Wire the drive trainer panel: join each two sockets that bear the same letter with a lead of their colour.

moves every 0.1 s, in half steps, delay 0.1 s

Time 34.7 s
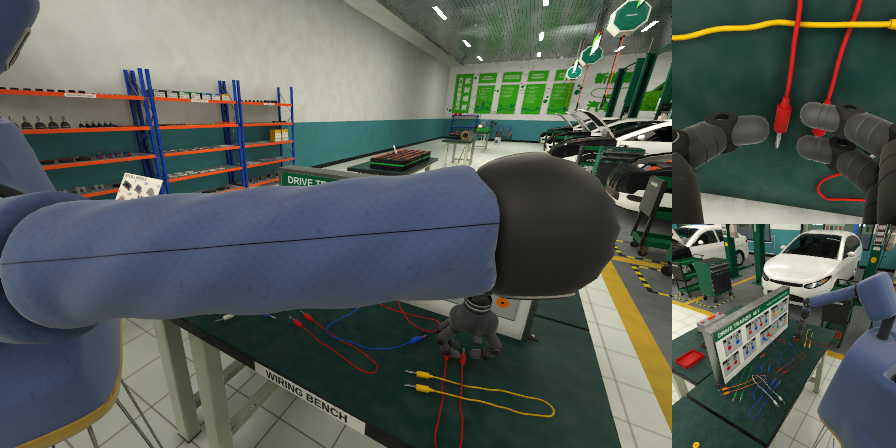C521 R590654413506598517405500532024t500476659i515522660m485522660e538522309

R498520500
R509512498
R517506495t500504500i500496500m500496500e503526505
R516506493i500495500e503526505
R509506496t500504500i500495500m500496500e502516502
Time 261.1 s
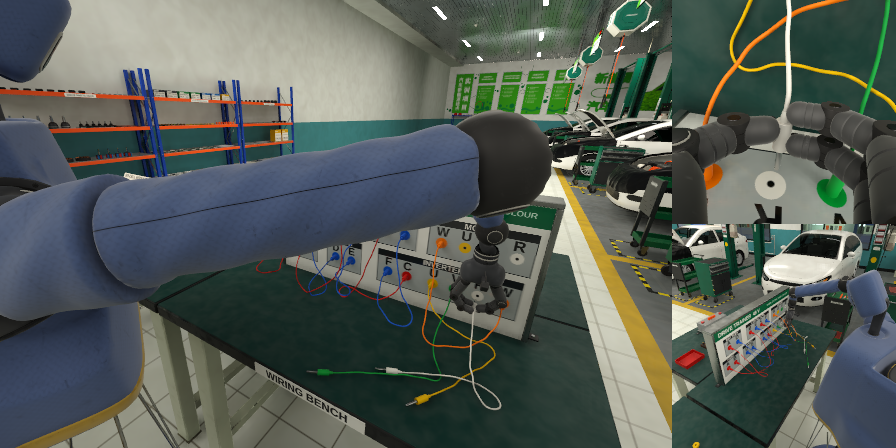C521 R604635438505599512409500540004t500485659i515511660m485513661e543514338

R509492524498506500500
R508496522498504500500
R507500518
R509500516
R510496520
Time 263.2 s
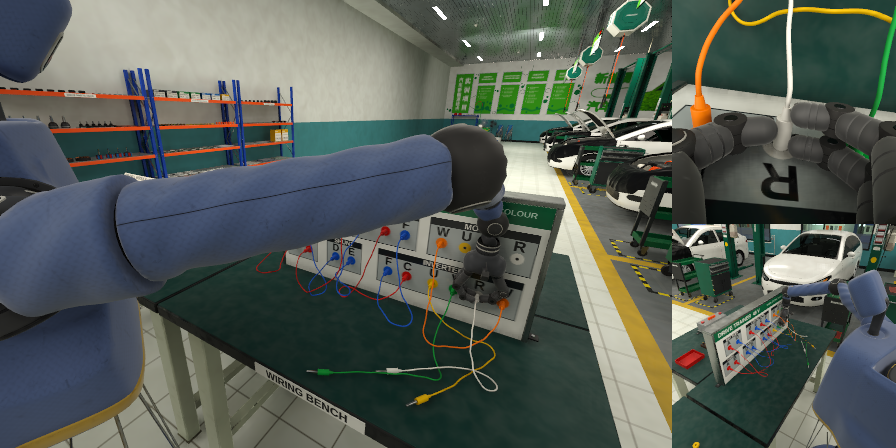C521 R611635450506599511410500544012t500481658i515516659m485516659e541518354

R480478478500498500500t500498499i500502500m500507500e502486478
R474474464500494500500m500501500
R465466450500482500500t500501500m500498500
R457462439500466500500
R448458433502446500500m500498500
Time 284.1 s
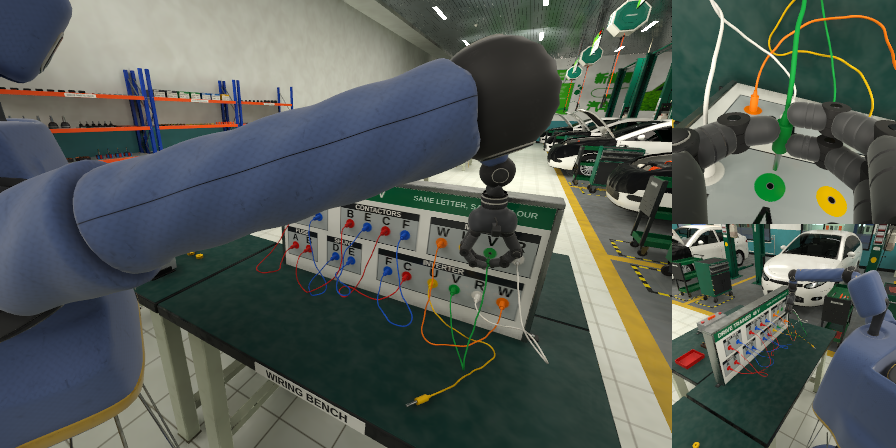C521 R606598435513599507408510538005t500485659i515512659m485512661e539497334

hold
R497496504
R500494508498502498500
R505492515498504498500
R508492522498504500500
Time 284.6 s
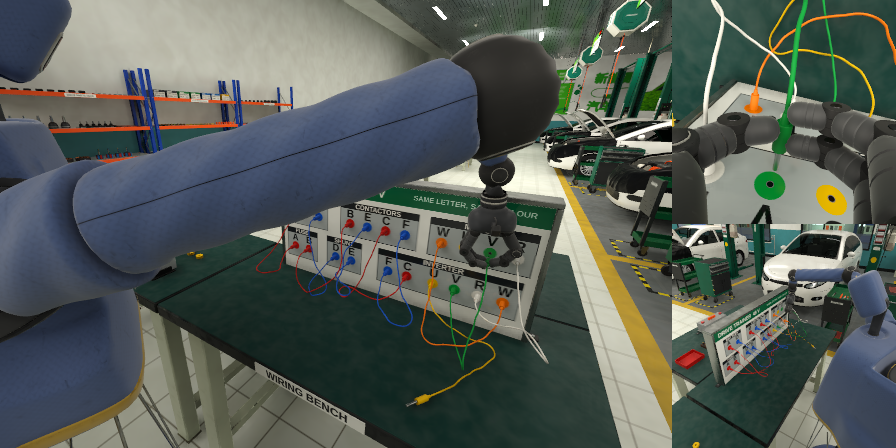C521 R606598436514599507408510538005t500485659i515512660m485512661e539497336

R510494522
R508498522
R507502516
R507500518
R508496520
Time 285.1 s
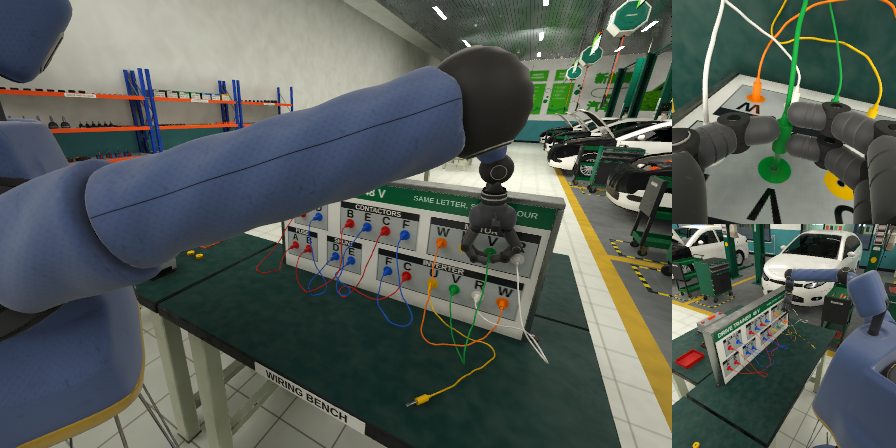C521 R609597441514599506409510540005t500485659i515512660m485512661e538498344

R510496522
R511496525500500498500t500516490i500488494m500485492
R511496525t500518488i500487492m500483490
R511494525t500519487i500485492m500482490
R511496525t500520486i500484491m500481489
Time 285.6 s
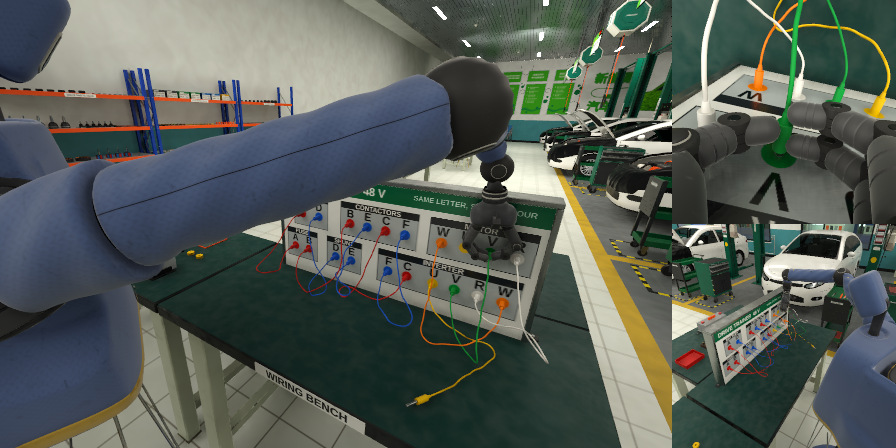C521 R612598446514599506409511540004t500486659i515512660m485513661e537500351

R510496522
R508494520
hold
hold
R502496509t500518488i500486492m500483490
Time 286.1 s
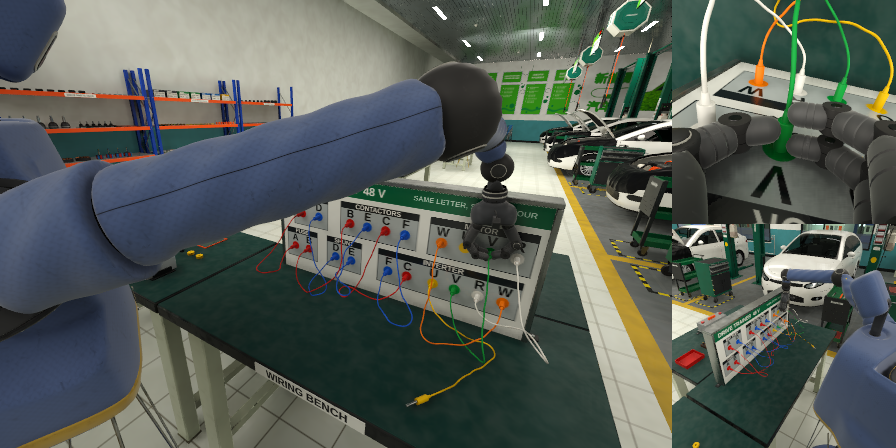C521 R613598448515599506409511541004t500486659i515512660m485513661e537501355

R496496499t500507494i500495496m500493494
R496496499498500500500t500495498i500506500m500505498
R496494499t500490500i500510501m500510499
R491488496t500490500i500511501m500510500
R483482484t500493501i500507501m500510501
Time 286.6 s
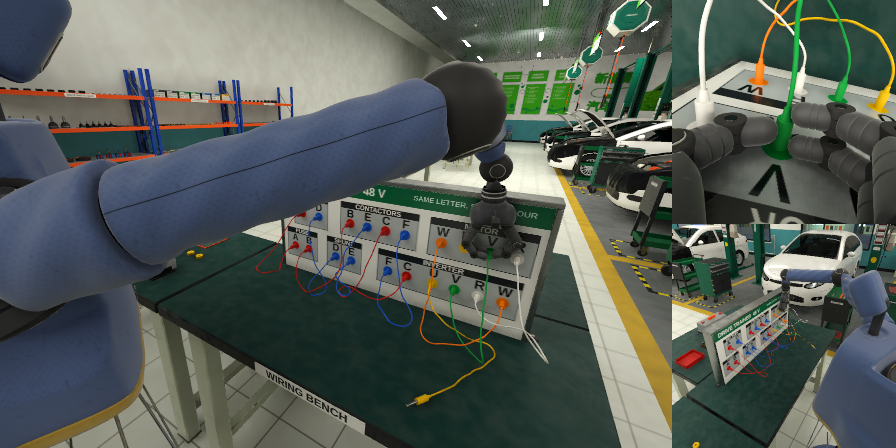C521 R613598448515599505409512540017t500479658i515519660m485518659e537500353

R475474471500498500500t500498500i500502500m500504500
R467468459500494500500m500500501e501476451
R457464447502480502500t500501500m500498500
R447462439502464502500
R437470428501446504500
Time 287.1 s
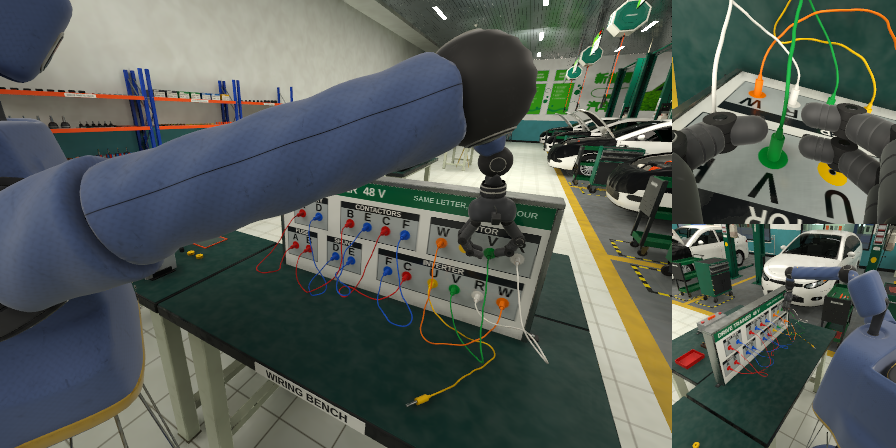C521 R607591439515599507407512534026t500475658i515523660m485524660e537494339

R432478423501428504500
R430494421503420507500e493490391
R428510421501416506500
R431526427501416506500
R434540432498416508500
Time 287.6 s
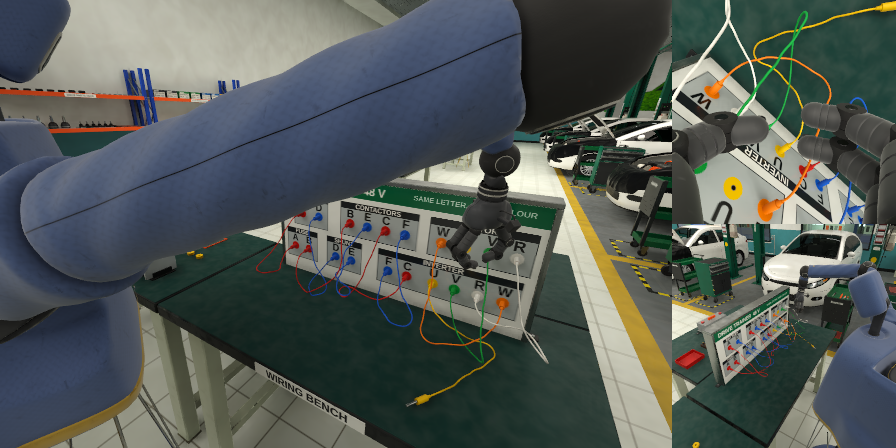C521 R589588418505599515405509471025t500476658i515523660m485523660e536489308

R437552437498418508500e499514455
R442560442499418506500e500512469
R446566444499416506500e503514484
R449572449497418506500e507520497
R452578454497420506500e516540503
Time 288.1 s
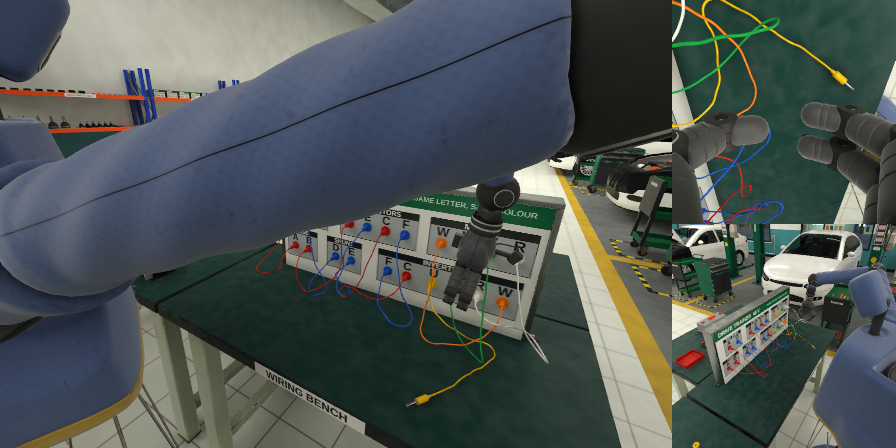C521 R572606400488599510460505408025t500476658i515523660m485523660e535492295

R454582456495418505500e517540509
R459584461495418503500e514526523
R460586464496422501500e515534525
R462592466496434501500e520554514
R465596469498448502500e518554512
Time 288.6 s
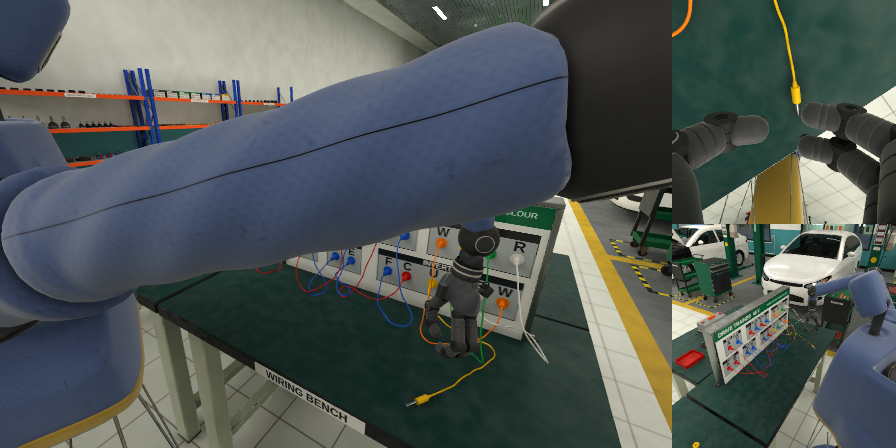C521 R562627389483599496527501404025t500476658i515523660m485523660e538499298

R472588474498470500500e515552505
R481572482498488500500e516566493
R488552489e512558490
R493532495
R496512501
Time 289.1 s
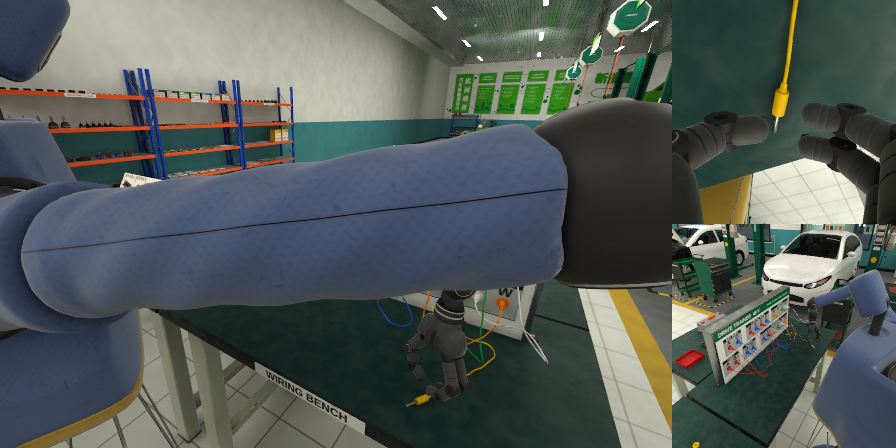C521 R556650382484598490551499414025t500476658i515523660m485523660e542514298

hold
hold
R498496500
hold
hold
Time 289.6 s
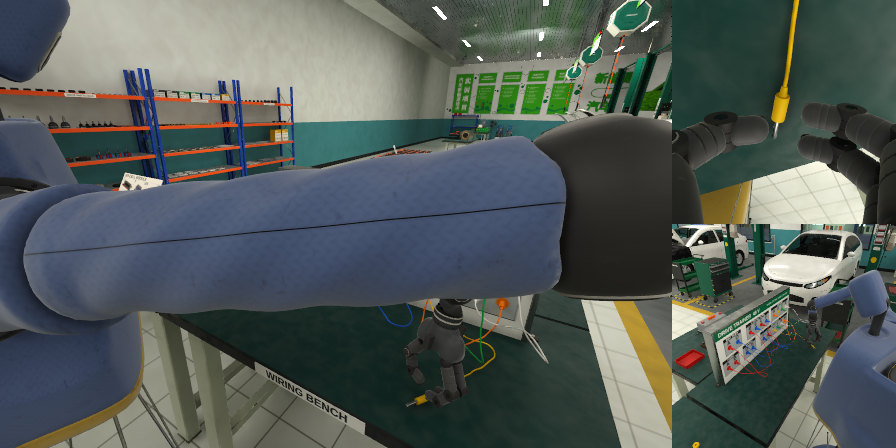C521 R556651383484598490551499414025t500476658i515523660m485523660e542515298

R498506502502500498500
R499516504
R501524504
R501526504
R500524502
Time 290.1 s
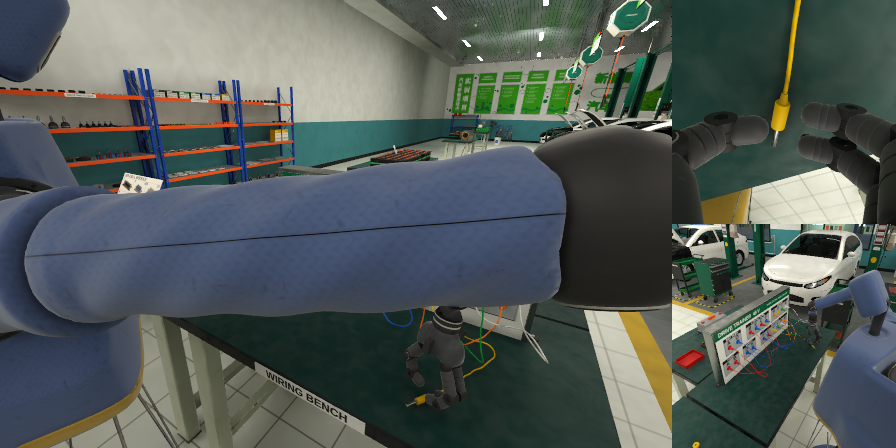C521 R556656383485598491551500414025t500476658i515523660m485523660e543519299

R496520499t500504500i500496500m500496500e504530499
R496516499i500495500m500495500
R498514500t500504500i500495500m500495500
R498508502t500503500i500495500m500495500
R496508501t500503500i500496501m500495500
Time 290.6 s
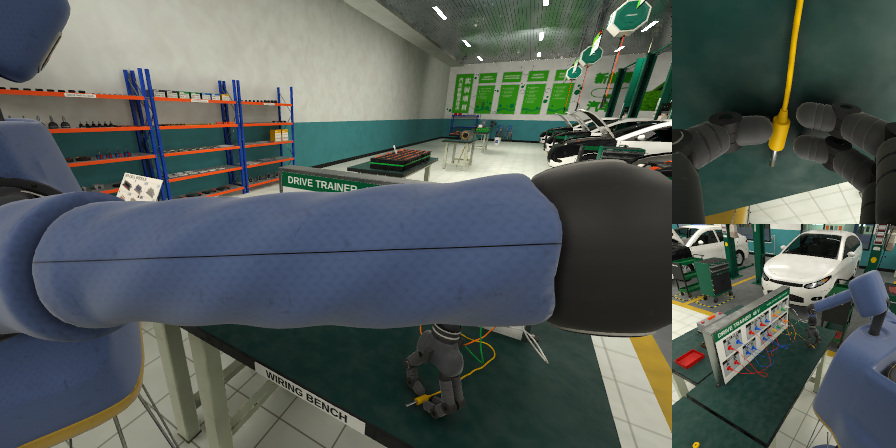C521 R556661383485598491551500414016t500480658i515518659m485519660e544523299

Rt500503500i500497502m500495500
Rt500503500i500498502m500495500
Rt500499500i500498502m500499500
Rt500502498i500500501m500497498
Rt500509494i500495498m500492495
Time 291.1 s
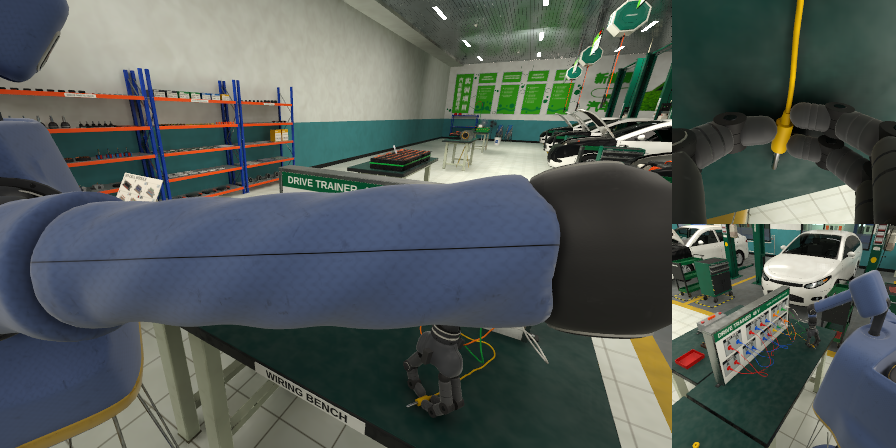C521 R556661383486599491551500414009t500482658i515514658m485513661e544523299

Rt500517490i500490495m500486492
Rt500518489i500487495m500485491
R498494502t500517490m500485492
R500484502502500500500m500484492
R502472502502502498500t500517490
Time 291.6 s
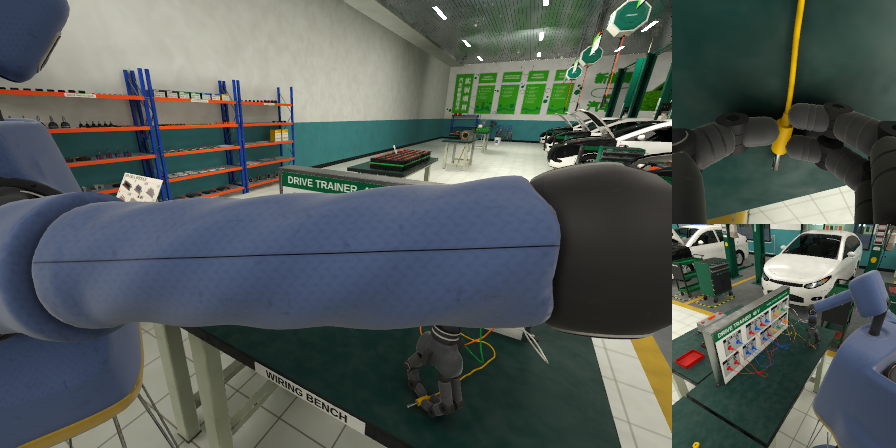C521 R557661383485599491551500414005t500485657i515512657m485512659e543523298

R502462502t500515492i500490496m500486494
R503452507500508500500t500513493i500491497m500487494
R506442511498518500500
R509430518498538500500t500514491
R511422525500558500500
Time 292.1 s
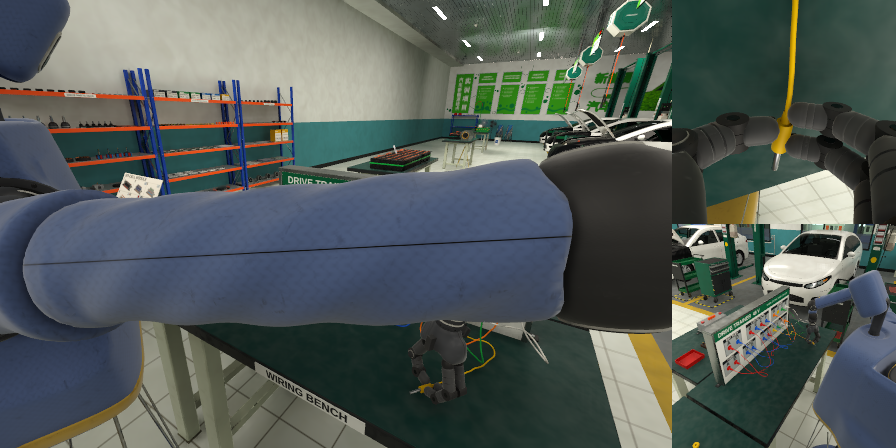C521 R558651385486599493544500410005t500485658i515512659m485512660e542519296

R514420531500572500500t500516490i500489494m500485492e493484482
R517418538500580500500t500518489i500487493m500484491e494486487
R519422547500584500500t500519487i500486492m500482490e497492493
R523428551500586500500t500520487e500494502
R526434554498586500500i500486492
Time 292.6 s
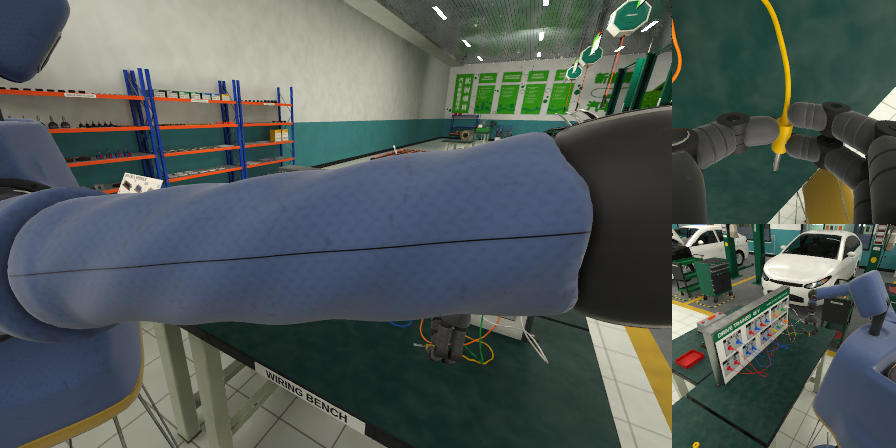C521 R563630394485599504478500402005t500485658i515512659m485512660e541514292

R527436558498586498500
R528440563498586498500e503492525
R530442563500586498500e500468541
R530446565500586500500e499464545
R532448567500586500500
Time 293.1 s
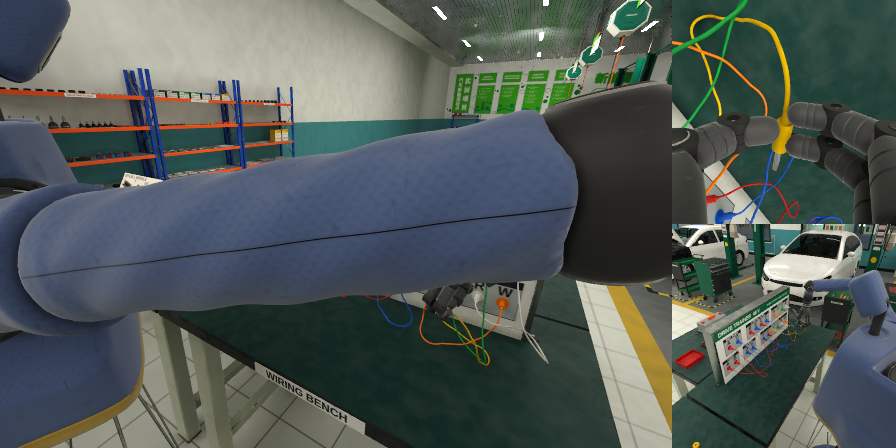C521 R573612412494599513410500456005t500485658i515512659m485512661e541507301

R533454570498586500500e501474565
R535458572498584500500e499466577
R536458576498574498500e497470585
R538462577498558498500e492468592
R535468570500536498500e491472588
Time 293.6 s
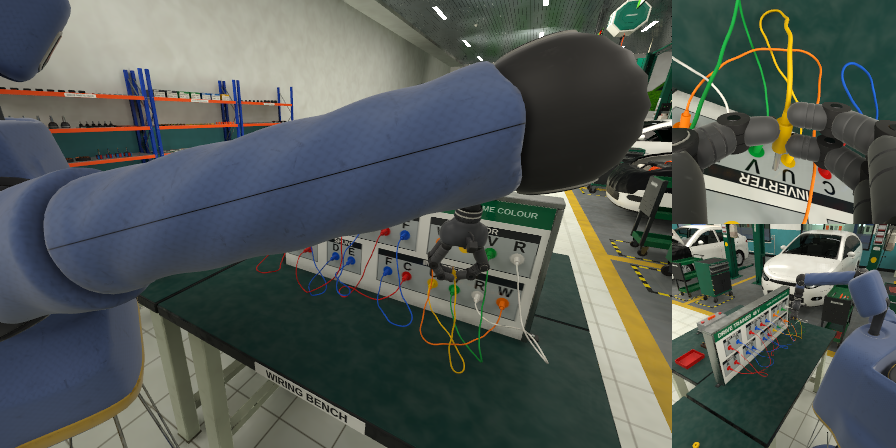C521 R582602430503599513403499524005t500485658i515512659m485512661e541501317

R531476559500516498500
R522488541500506498500
R513494525t500518489i500487494m500483491
R506496513t500515491i500490495m500486493
Rt500514491
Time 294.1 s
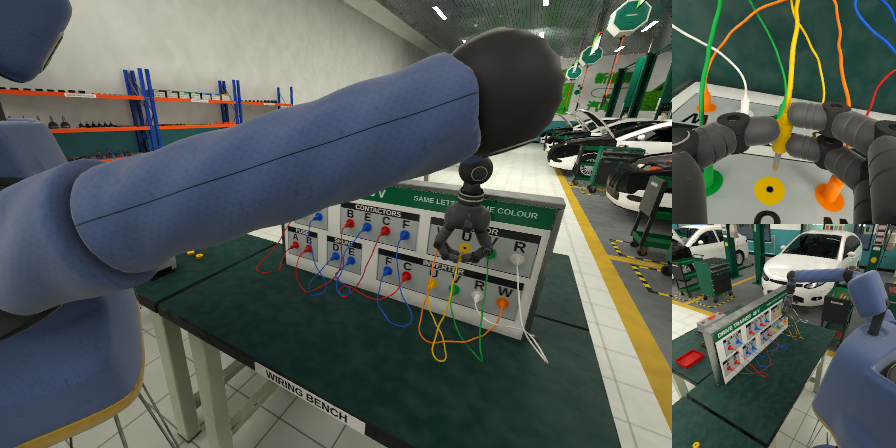C521 R590598444505599512409500541005t500485659i515512659m485512661e539496335

hold
hold
R502494509498498500500
R509492518
R511494525496500501500
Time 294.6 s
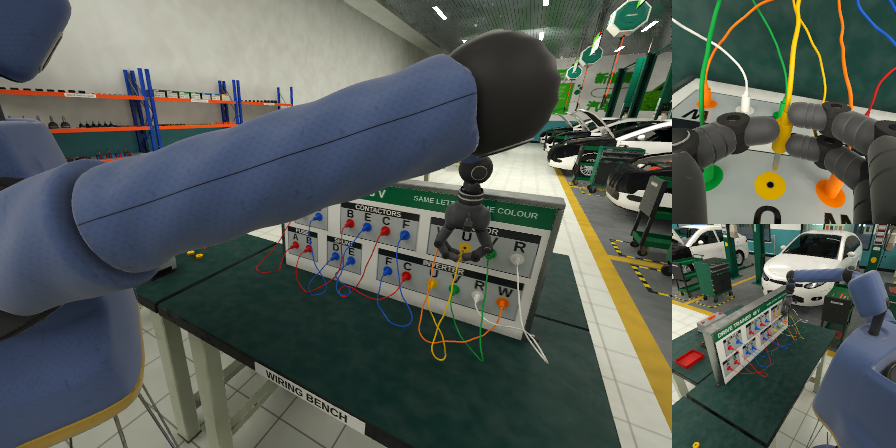C521 R591597445505599512408500540005t500485659i515512659m485512661e539496336

R511496525
R510498522
R507500516
R507500516
R508496520
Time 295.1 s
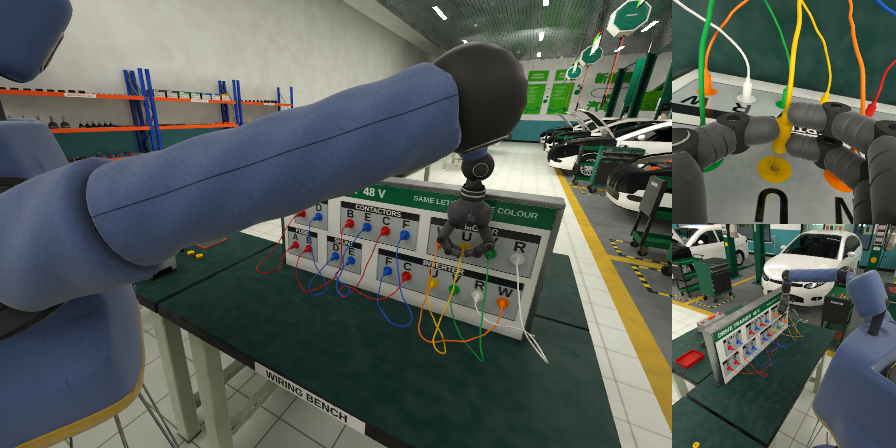C521 R594597451505599510408500540005t500485659i515512659m485512661e538497346

R509496524
R509496526t500516490i500489494m500485491
R511496525t500517489i500487493m500483491
R513494527500498498500t500519487i500486492m500482489
R515494529t500520487i500485492m500481489
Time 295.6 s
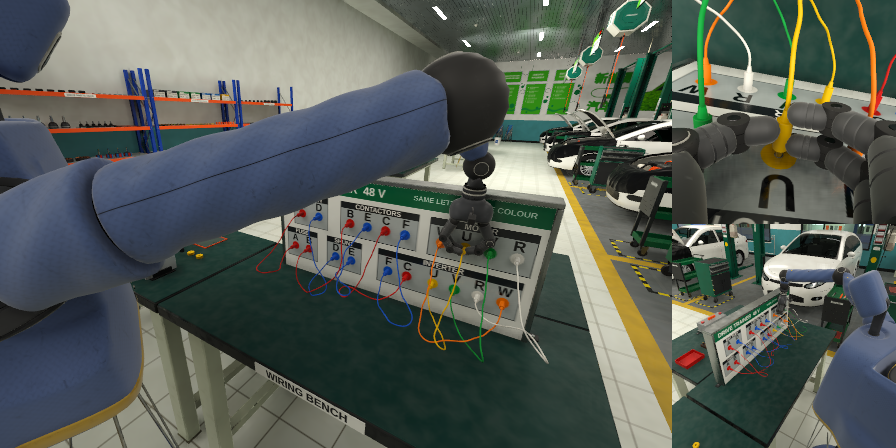C521 R597598455504599510409500541005t500485659i515512659m485513661e537499352

R515496529t500520486m500480489
Ri500484492
hold
hold
R502496509t500518488i500486493m500482490
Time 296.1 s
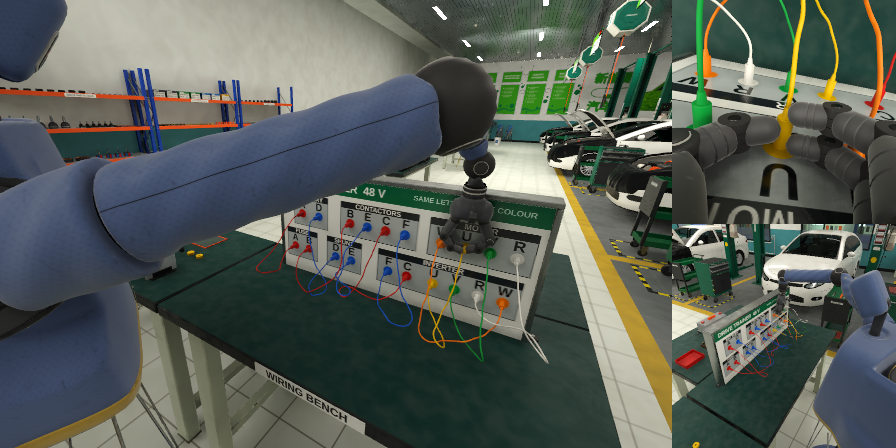C521 R598597457505599510408500540005t500485659i515512659m485513661e536499357

R498496502t500507494i500495497m500493494
R496496501t500495500i500506500m500505498
R496494501t500491499i500510501m500510499
R491488496t500490500i500511502m500511500
R484482487m500510501
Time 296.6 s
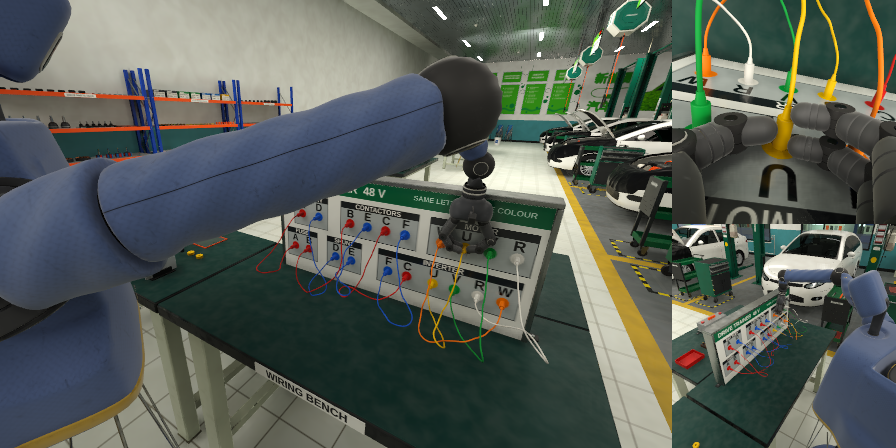C521 R598598457505599510408501540013t500481659i515517659m485516659e536499355

R477474471t500498500i500502500
R472472458m500501500e502480458
R463470442t500501500m500498500e497462442
R451470427t500498500i500502500m500501500e495456424
R441472409m500501500e497466400
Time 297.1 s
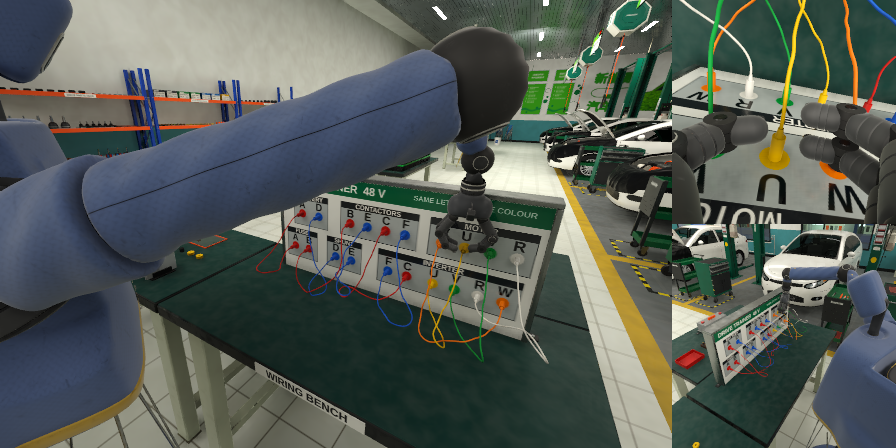C521 R593592448506599510408501540026t500475659i515523660m485524660e536492342

R435476397t500496500i500504500m500504500
R435476395t500497500i500504500
R438474400t500497500i500504500m500503500
R445474418t500496500i500504500m500504500e488492414
R455478436m500503500e488492436
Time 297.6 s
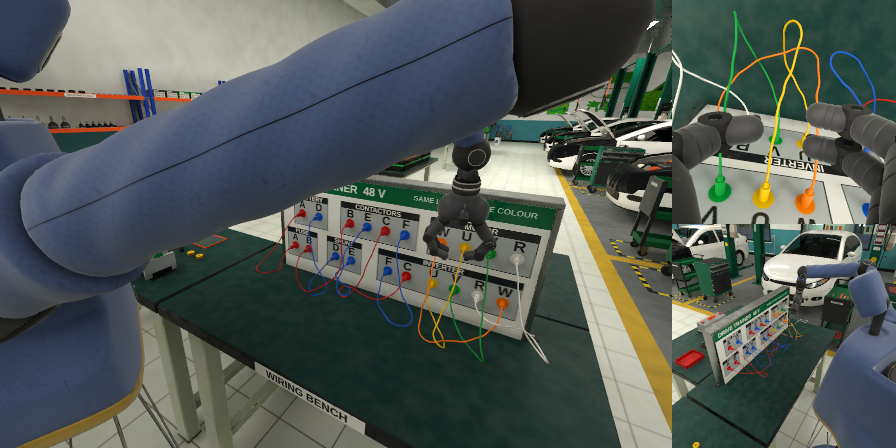C521 R577586421506599511408501540034t500471658i515528660m485528660e534486310

R468484457t500495500i500505500m500505500e491492464
R481488474e492488480
R490494488
Ri500501500
hold
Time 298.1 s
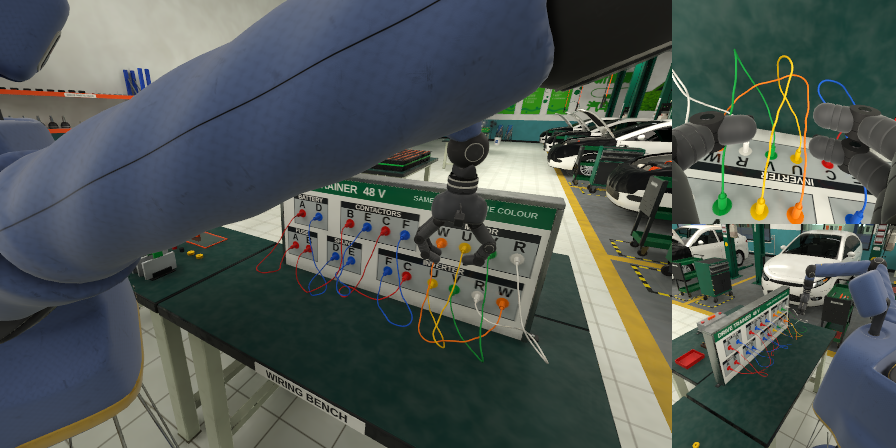C521 R570582410506599510408501540045t500465658i515533660m485533660e531482298

hold
hold
hold
hold
hold
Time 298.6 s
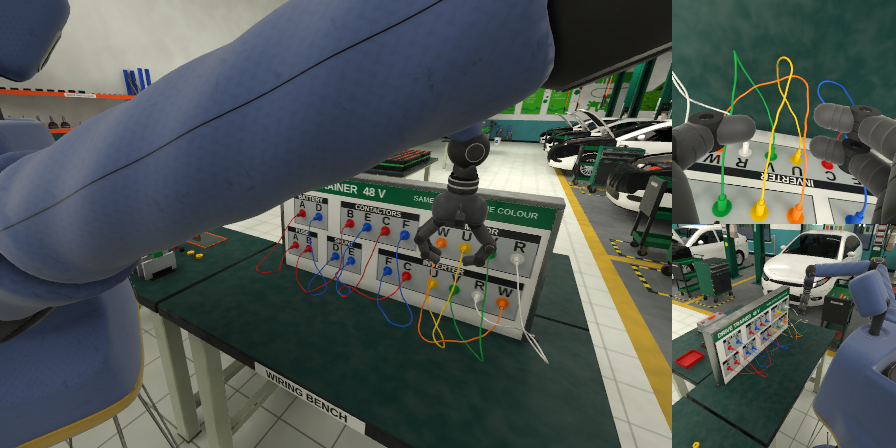C521 R570582410505599510408501540046t500465658i515533660m485534660e531482298

hold
hold
hold
hold
hold
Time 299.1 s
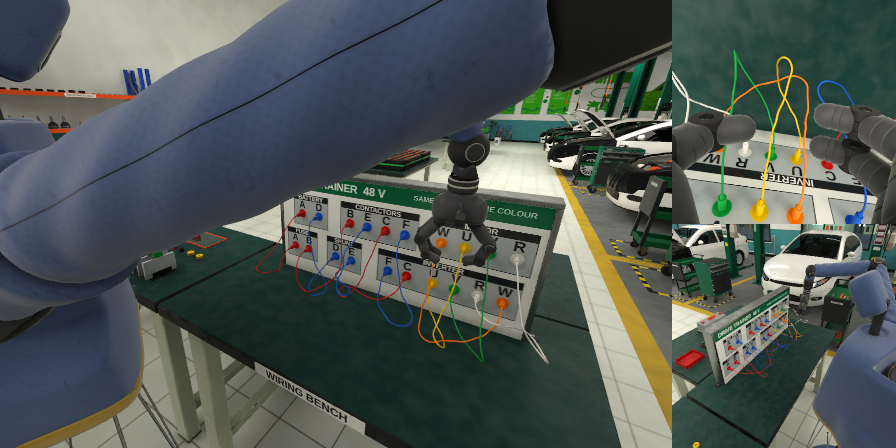C521 R570582410505599510408501540046t500465658i515533660m485534660e531482298

done
